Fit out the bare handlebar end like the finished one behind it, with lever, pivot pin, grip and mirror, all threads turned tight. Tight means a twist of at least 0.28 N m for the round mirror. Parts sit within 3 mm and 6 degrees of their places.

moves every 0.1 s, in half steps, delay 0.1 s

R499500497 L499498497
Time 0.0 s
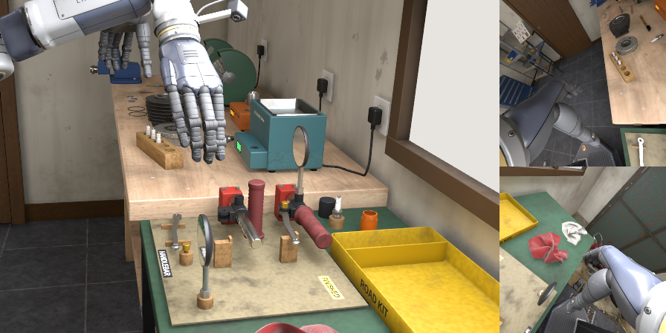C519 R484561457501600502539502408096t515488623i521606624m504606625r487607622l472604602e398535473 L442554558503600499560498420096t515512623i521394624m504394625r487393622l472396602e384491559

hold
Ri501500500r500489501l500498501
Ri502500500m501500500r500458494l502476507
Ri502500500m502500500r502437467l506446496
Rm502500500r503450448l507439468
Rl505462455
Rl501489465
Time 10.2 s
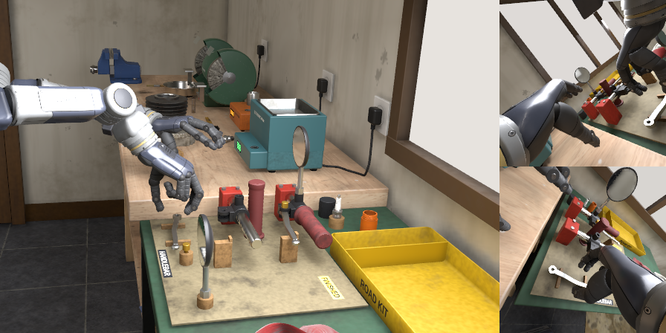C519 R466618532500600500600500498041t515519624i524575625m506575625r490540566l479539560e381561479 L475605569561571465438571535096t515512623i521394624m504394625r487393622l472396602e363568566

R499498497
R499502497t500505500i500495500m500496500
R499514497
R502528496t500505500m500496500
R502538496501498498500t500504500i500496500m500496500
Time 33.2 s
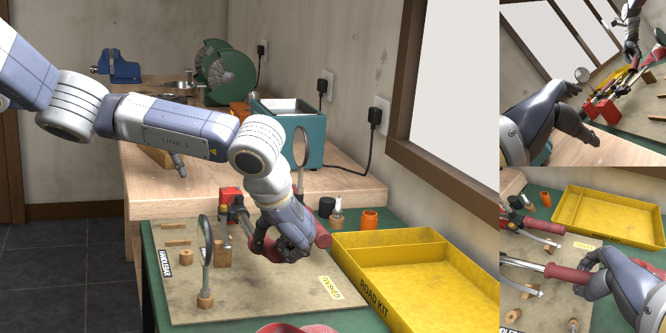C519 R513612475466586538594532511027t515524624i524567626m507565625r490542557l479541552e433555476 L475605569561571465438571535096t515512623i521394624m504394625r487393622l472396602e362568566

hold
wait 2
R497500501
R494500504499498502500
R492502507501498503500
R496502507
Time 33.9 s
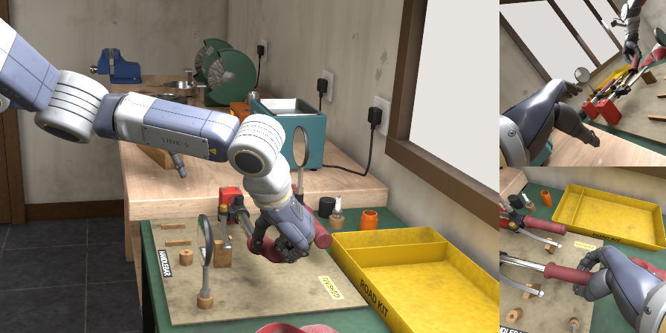C519 R512612476465586537594533512027t515524624i524567626m507565625r490542557l479541552e432555476 L475605569561571465438571535096t515512623i521394624m504394625r487393622l472396602e362568566

R498508504504500500500
R498512499511500501500
R498520495520500505500
R499524493528500507500
R500526496532500507500e538498474
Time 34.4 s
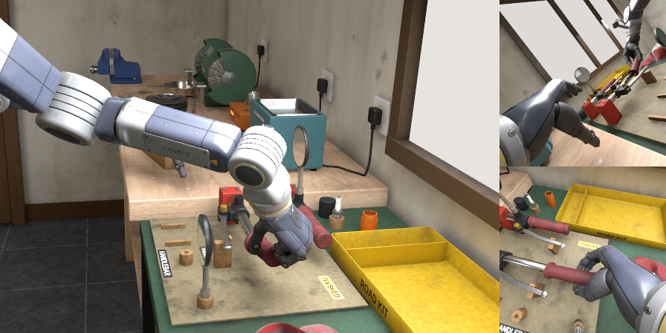C519 R512616478462580547593534516027t515524624i524567626m507565625r490542557l479541552e436556473 L475605569561571465438571535096t515512623i521394624m504394625r487393622l472396602e362568566

R498526499532500507500e537498472
R497516501524500505500
R498508499514502503500
R497502501
R496498498503500499500
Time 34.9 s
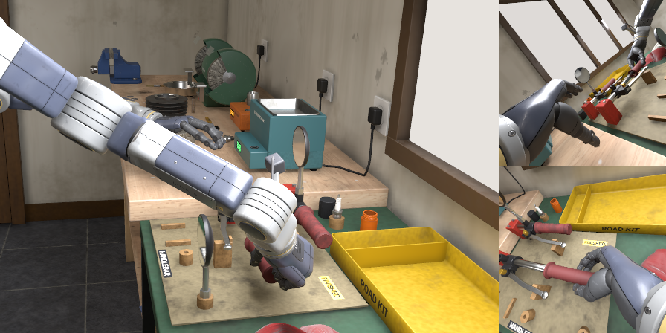C519 R512620478459566563591535523027t515524624i524567626m507565625r490542557l479541552e441556468 L475605569561571465438571535096t515512623i521394624m504394625r487393622l472396602e362569566

R498498499
hold
R498498499t500509498i499495499r500500501l500500501
R495498509t501513497i499493498m499495498r499500500l500500501
R492498525r500500499l500500499
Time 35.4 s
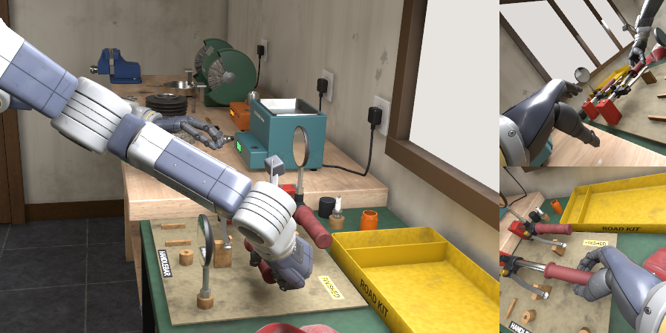C519 R511620479459566563591534523026t515525624i524567626m507565625r490542558l478541553e441556468 L475605569561571465438571535096t515512623i521394624m504394625r487393622l472396602e362569566

R489498539t501513497i499492498m500494498r500501498
R486498549l500501498
R485498555
R485498555
R484498554e482490522
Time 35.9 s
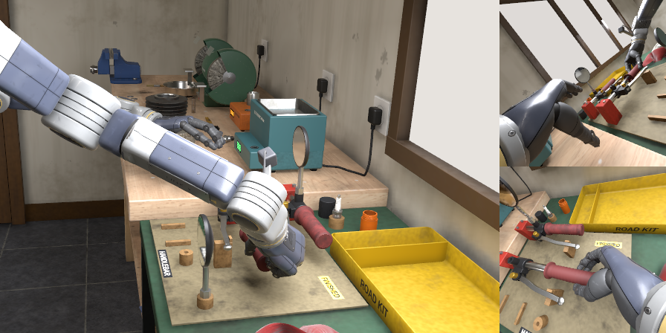C519 R509620492459566563591534523025t515525624i524567625m507564625r490543556l478542551e435556474 L475605569561571465438571535096t515512623i521394624m504394625r487393622l472396602e362569566

R486500549
R489500539
R490500529
R494500521
R495498515
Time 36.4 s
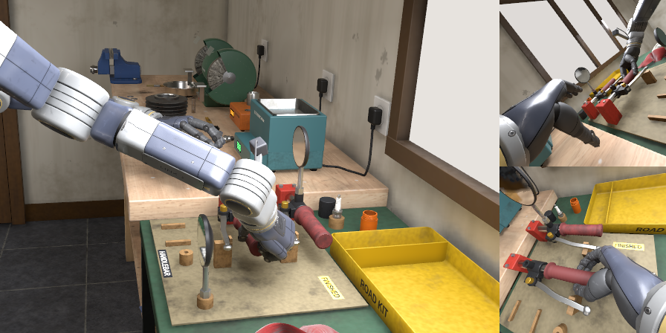C519 R506620503459566563591534523025t515525624i524567625m507564625r490543556l478542551e431555478 L475605569561571465438571535096t515512623i521394624m504394625r487393622l472396602e362568566

R495498509m499496499
Rt502514497
Rt502516496i499492498m500495498
Rt503518496i499491498m500494498
Rt503518495i499490497
hold
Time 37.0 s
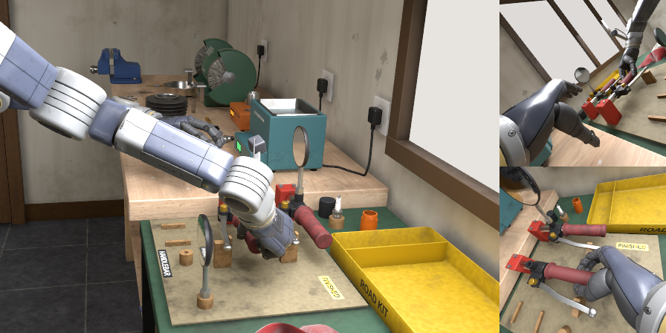C519 R506620504459566563591534523024t515526624i524566625m506563625r490543556l478542551e430555478 L475605569561571465438571535096t515512623i521394624m504394625r487393622l472396602e362568566

R498500504t502514497i499493499m500495499
R497500505t501505499i500498499m500499499
Rt500499500i500501500m500501500
Rt500498500i500502500m500503500
R496498507t500497500i500504500m500504500
R498490508t500497500i500505500m500505500
R500478509500498500500t501493500i500507500m500510500r500498505l501498503
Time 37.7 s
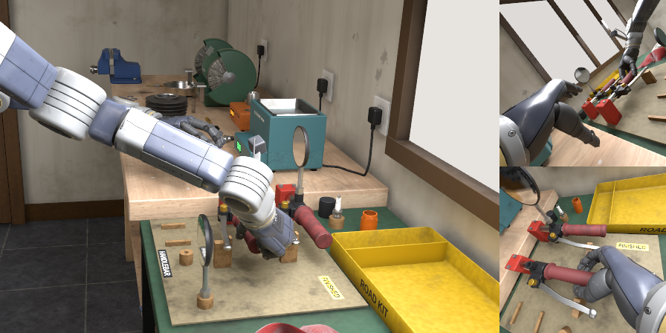C519 R506620505460566563591534522033t514521624i524571625m506568625r490543556l478542551e430554478 L475605569561571465438571535096t515512623i521394624m504394625r487393622l472396602e362568566

R498462513497498496500l500499503
R494448512495498493500t501498500r500498509l501498506
R484440496489498490500l500499504e471484526
R474436476485496486500t500501500r500500503e460488527
R466436456482496482500r500500501l500500502e449498521
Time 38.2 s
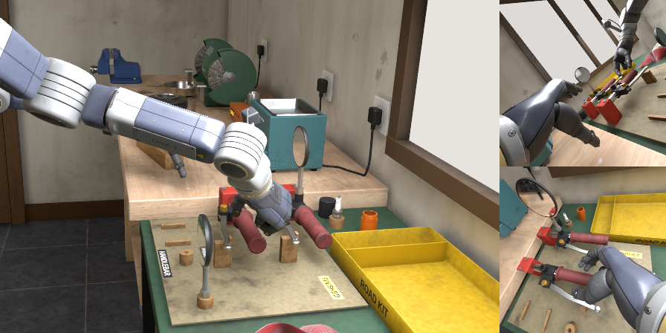C519 R503607504464574557593529521043t515517624i524576625m506576625r490541565l478540557e423551484 L475605569561571465438571535096t515512623i521394624m504394625r487393622l472396602e362568566

R459440439481496479500e446508513
R457448426481494479500e451514504
R458456420481494479500l501500501e459520497
R459462417480496481500
R461470413480496481500
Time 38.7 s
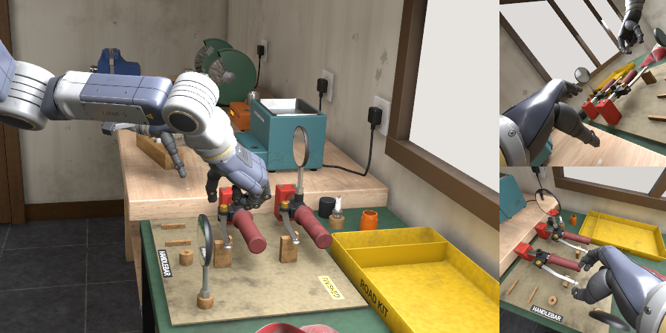C519 R492593484479589541597513521044t515517624i524576625m506576625r490541566l479539559e408556485 L475605569561571465438571535096t515512623i521394624m504394625r487393622l472396602e362569566

R466478413480496481500
R472486418482496482500
R480494434485496486500
R489500452489496490500e494514486
R494504472494498495500
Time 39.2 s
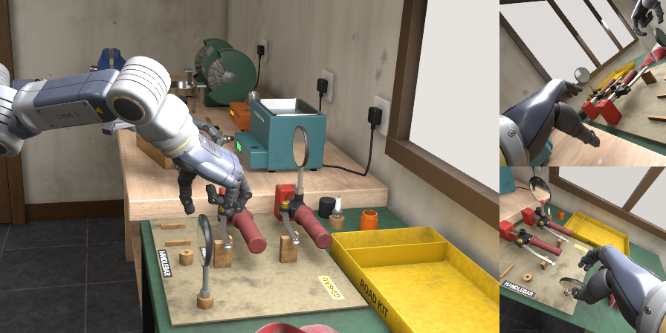C519 R486590465493596526597501523044t515517624i524576625m506576625r490541566l479539559e402563479 L475605569561571465438571535096t515512623i521394624m504394625r487393622l472396602e362568566

R497502487
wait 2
R499500497
hold
R499502497t500504500i500496500m500496500
R498510499t500505500i500495500m500495500
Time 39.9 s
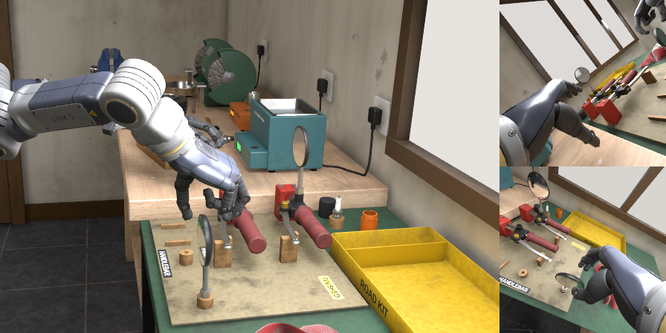C519 R486591463494597525597501523042t515518624i524575625m506575625r490541566l479539559e402564479 L475605569561571465438571535096t515512623i521394624m504394625r487393622l472396602e363568566

R498520504t500505500i500495500
R497530505501500498500t500504500i500495500m500495500
R497538505t500504500i500495500m500496500
R497536505t500504500i500495500m500495500
R497532505t500504500i500495500m500495500
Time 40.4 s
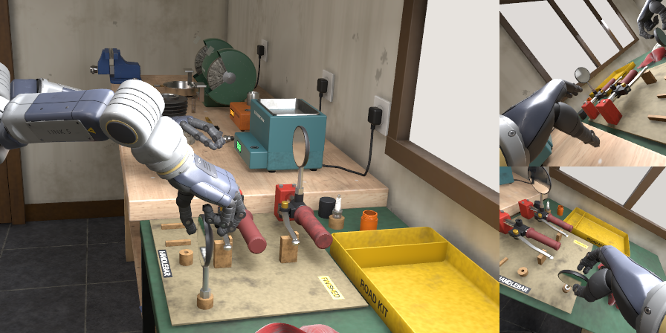C519 R486599465494597525597500523027t515525624i524566625m506568625r490541566l479539559e397566477 L475605569561571465438571535096t515512623i521394624m504394625r487393622l472396602e363568566

R497524505t500504500i500495500m500496500
R496518503t500505500i500495500m500495500
Rt500505500i500495500m500495500
Rt500505500i500495500m500495500
Rt499505500i500494500m500495500
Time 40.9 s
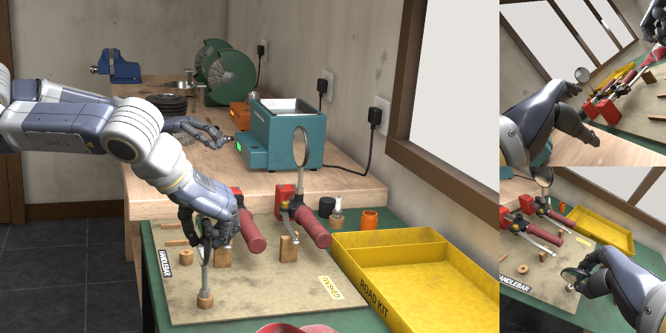C519 R486603466494597525597500523014t515531625i524559626m506560625r490541566l479539559e395566476 L475605569561571465438571535096t515512623i521394624m504394625r487393622l472396602e363568566

R499500497t500502500i500498500m500499500
Rt500507498i499497499m500498499r500500499
R499498497t501512496i499496498m500497498r500500497l500500498
R499490497t501513496i498494498m500495498
R500478500i499494497m500495497r500500497l500500497
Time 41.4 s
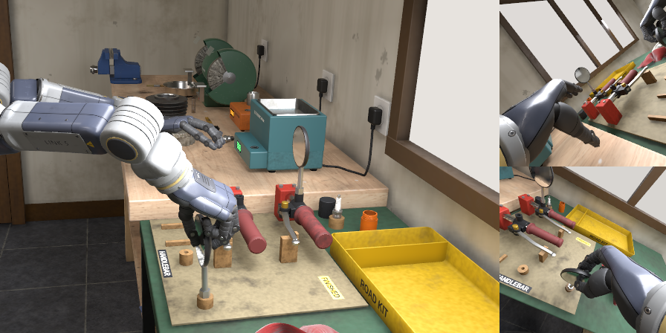C519 R486602466494597525597500523012t515532624i524559626m506560625r490540564l479540557e395566476 L475605569561571465438571535096t515512623i521394624m504394625r487393622l472396602e363568566

R499462506500502500500t501512496i499492497m500493497r500500497
R501450516500504500500r500500497l501501498e508478524
R504446536500506500500r500500497l501501498e503468533
R510444556500510500500e494462535
R512450573500512500500i498494498m499494498r500501497l500500498e486458533
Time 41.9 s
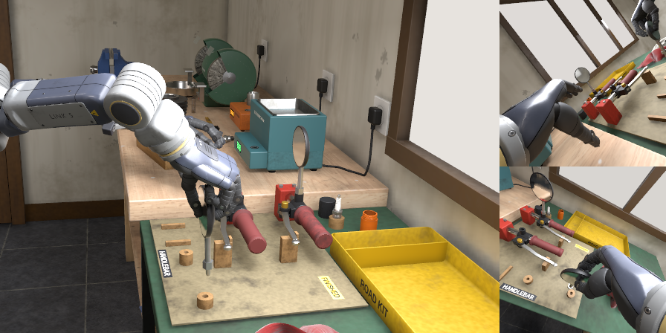C519 R487590474495597525598500518011t515532624i524558625m507559625r490540560l479541554e396560483 L475605569561571465438571535096t515512623i521394624m504394625r487393622l472396602e362569566

R512458582500512500500e482456531
R514464588501512498500t502513496l500500498e481458529
R515468590501512498500i499493498r499501498l500501498
R514472592500514500500
R516476593500514500500
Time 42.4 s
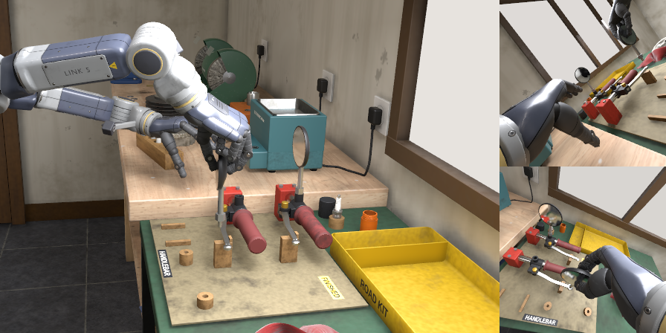C519 R491580500498597525600500506011t515532624i524558626m506559625r490542556l479541551e391548490 L475605569561571465438571535096t515512623i521394624m504394625r487393622l472396602e362569566

R516480593503512499500
R517484591503512499500
R516490589500514500500e515472514
R514496583500512500500e521476513
R509500565501510498500e521486508
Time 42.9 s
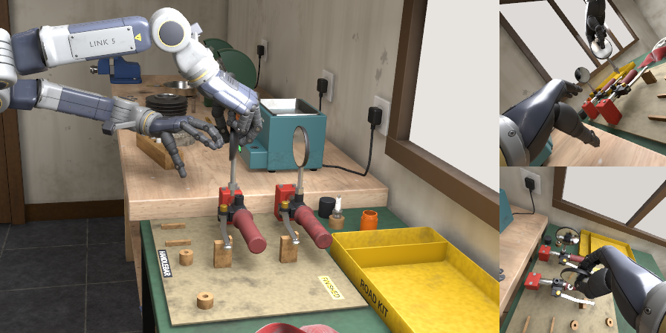C519 R496577526501597525600500494011t515532624i524558626m506559625r490542556l478541551e394540494 L475605569561571465438571535096t515512623i521394624m504394625r487393622l472396602e362569566

R507502544501508498500
R504502522
R502500505
R498500499
R497498496502500501500
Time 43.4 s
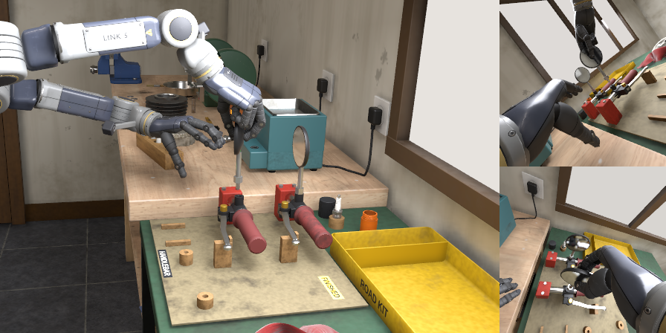C519 R498578533503597525600499490011t515532624i524558626m506559625r490542556l478541551e396540495 L475605569561571465438571535096t515512623i521394624m504394625r487393622l472396602e362569566

R497498496
hold
R499500497
R502502496
R504506493502498501500
R504510493502496501500
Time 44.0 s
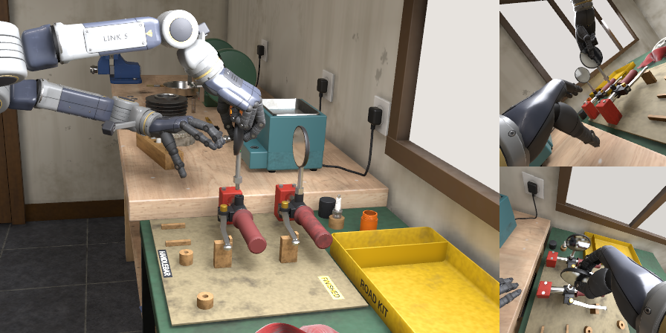C519 R498579533502597526600500491011t515532624i524558626m506559625r490542556l478541551e397540494 L475605569561571465438571535096t515512623i521394624m504394625r487393622l472396602e362569566

R503510495
R500506496
hold
hold
R499498497
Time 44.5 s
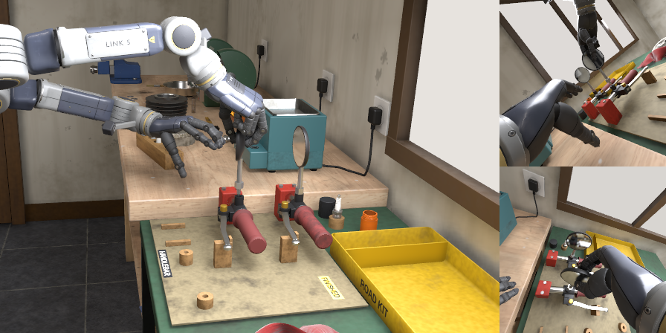C519 R498581532502596526600500492011t515532624i524558626m506559625r490542556l478541551e397541494 L475605569561571465438571535096t515512623i521394624m504394625r487393622l472396602e362569566

hold
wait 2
R500498496502498501500
R501500494
R501504494500498500500
R500508496500498500500
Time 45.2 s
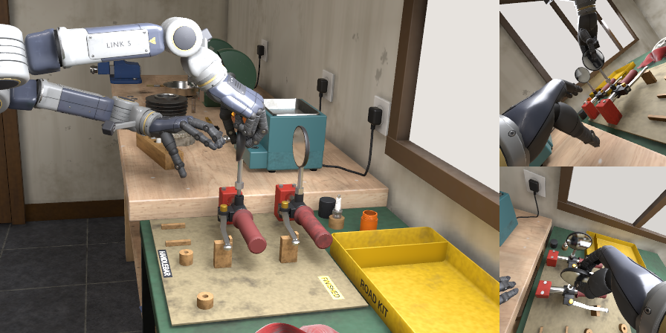C519 R499582532501596527600501493011t515532624i524558626m506559625r490542556l478541551e398541494 L475605569561571465438571535096t515512623i521394624m504394625r487393622l472396602e362569566

R499510497
R499510497
R497508496500508500500
R497506496500518500500
R497500496501526498500
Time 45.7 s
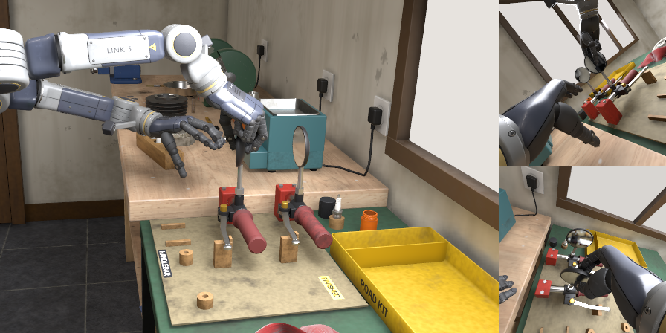C519 R499584532503596527599501487011t515532624i524557626m506559625r490542556l478541551e398543493 L475605569561571465438571535096t515512623i521394624m504394625r487393622l472396602e362569566

R497500496500534500500t503513497m500494497r500501500
R497502496500538500500
R497500496500538500500e512492504
R497500496499538502500
R497500496499536502500
